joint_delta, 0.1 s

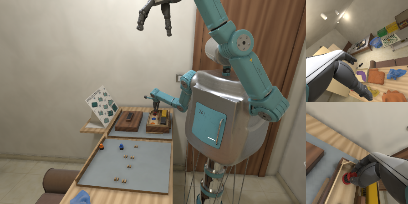R joints -21 25 77 83 0 -87 72, -38 -734 108, 12 0 -99, -80 -60 -10, 10, tips 16 31 125, 24 57 126, 7 56 126. L joints 146 -22 5 11 -3 -107 22, 440 9 828, 20 -1 -98, -98 0 -20, 96, tips 15 12 123, 21 -106 124, 4 -106 125. Torso joints 488. Base. Camera 801 566 847, -49 -78 -39, -85 53 -1

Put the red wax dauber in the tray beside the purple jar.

R510522454475452478519490t500506499i499495498m500497499 B500500500
